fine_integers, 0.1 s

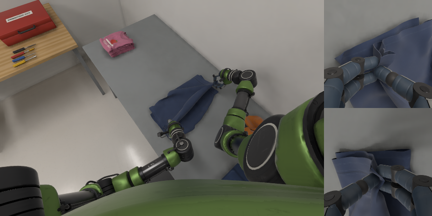R 593 -452 84, 30 15 -94, -85 -42 -33, 0, tips 0 -6 142, 12 6 144, -12 6 144. L 352 -102 82, 41 9 -91, 91 0 41, 0, tips 0 3 140, 12 -7 144, -12 -7 144. Base. Camera 94 -13 883, 44 -8 -90, -18 -98 0
59290,-45237,8442,-24137,15013,-2614,0,0,-642,14154,1151,631,14359,-1152,589,14371,35228,-10179,8207,20005,20404,5282,0,0,313,14026,1152,-734,14431,-1152,-719,14423,0,0,0

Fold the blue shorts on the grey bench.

58613,-45686,6226,-23977,14944,-2668,0,0,1167,13130,1151,-841,13660,-1151,-788,13726,33333,-11403,5936,20381,20775,5338,0,0,-1257,13123,1152,747,13720,-1151,801,13691,-17,-5,0
